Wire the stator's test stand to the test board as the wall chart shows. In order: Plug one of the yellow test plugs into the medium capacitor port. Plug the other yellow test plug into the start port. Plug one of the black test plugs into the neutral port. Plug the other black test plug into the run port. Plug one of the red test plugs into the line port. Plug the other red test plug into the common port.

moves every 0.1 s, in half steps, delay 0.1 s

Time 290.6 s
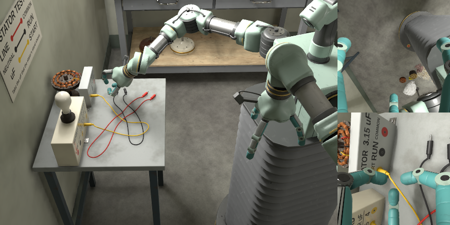C543 R431768579441574533561568458024t500480633i517510633m483510632e518700601 L559683422501600500472500596142t500582647i571459647m429459647e594653368

R543522517491582482500e456498431
R531532519491578482500
R519536519492568486500
R509534518494554488500
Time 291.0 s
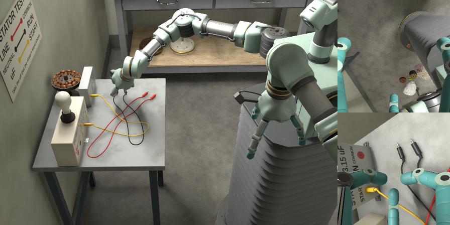C543 R437773582466580549543560433024t500480633i517510633m483510632e512701591 L559683422501600500472500596142t500582647i571459647m429459647e594653368

R504522512496536492500
hold
hold
hold
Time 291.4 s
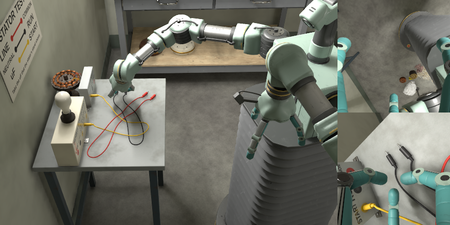C543 R438776584476582552534557426024t500480633i517510633m483510632e509703587 L559683422501600500472500596142t500582647i571459647m429459647e594653368

hold
hold
R502498500
hold
R502498502
R502498502
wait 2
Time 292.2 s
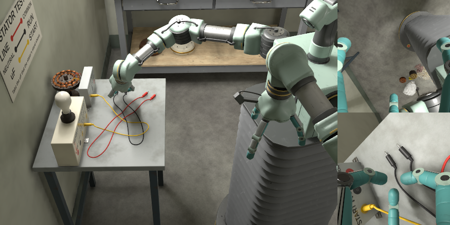C543 R438776584477582552534557426024t500480633i517510633m483510632e509703586 L559683422501600500472500596142t500582647i571459647m429459647e594653368

hold
R498504508500508500500
R492512516500516500500
R487522526500528500500
R481528533500536502500
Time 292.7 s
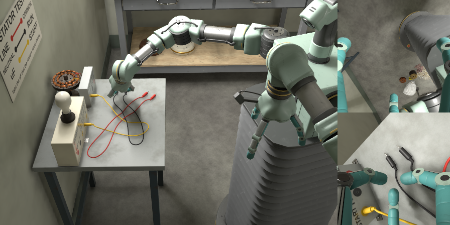C543 R437777586479582553531557424024t500480633i517510633m483510632e508705583 L560683422501600500472500596142t500582647i571459647m429459647e594653368

R483530535500540502500
R485528530500540502500
R491526526500534500500
R497524520
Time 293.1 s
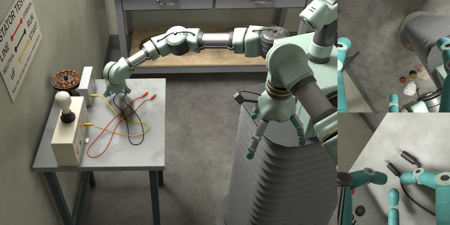C543 R434782591491582556514557419024t500480633i517510633m483510632e505712570 L559683422501600500472500596142t500582647i571459647m429459647e594653368

R500522516500512500500
R504522512
R506518506
R508512504502500502500e503526456
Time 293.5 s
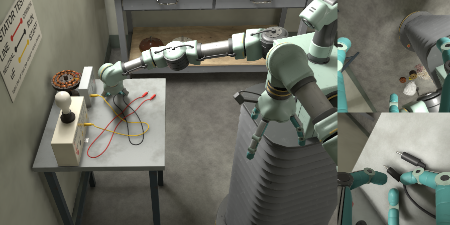C543 R433787593495582557508557418024t500480633i517510633m483510632e504719558 L559683422501600500472500596142t500582647i571459647m429459647e594653368

R510506504t500505500i496497500m504498500e501518472
R510506504i496498500e502514484
R508506506t500505500i496498500m504498500e502510492
R508506506t500504500i495498500m504498500
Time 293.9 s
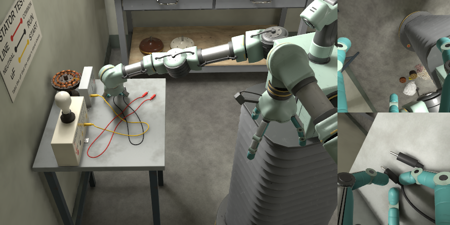C543 R433788593495582557508557418017t500484633i516508632m486508632e504720554 L560683421500600500472500596142t500582647i571459647m429459647e594653368

Rt500504500m504498500
Rt500504500i495499500m504498500
Rt500499500i499501500m504498500
Rm504498500
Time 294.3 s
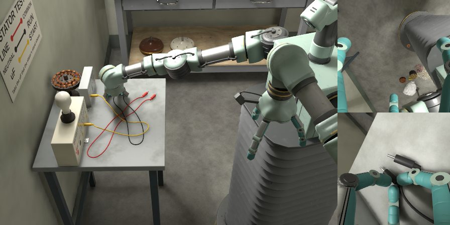C543 R433788593495582557508557418010t500488633i513507633m491506632e504721553 L560683421500600500472500596142t500582647i571459647m429459647e594653368

R504502504t500500499i498500499m501500500e500498514
R504494506t500503499i495499498m503499498e497492528
R504484506t500505498i493498497m504498496e497478548
R504472506t500505498i492498496m505497496e498470558
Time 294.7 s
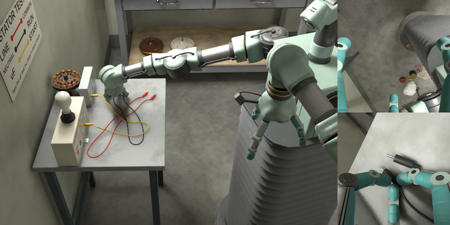C543 R433788593495582557508557419007t500488632i513506632m492505632e504720557 L560683422501600500472500596142t500582647i571459647m429459647e594653368

R504460504i493497496m505497496
R506454502t500503498i492497495m507497495
R508456500t500503499
R508468500m507497495
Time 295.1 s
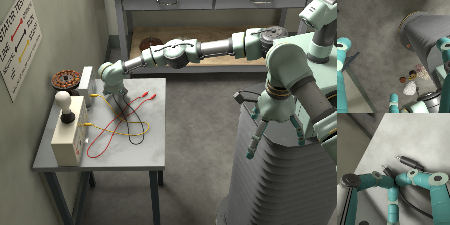C543 R433783594495582557508558419004t500492630i512505632m492504632e504714566 L559683422501600500472500596142t500582647i571459647m429459647e594653368

hold
Ri492497495
Rt500502499m508497495
Ri492497495
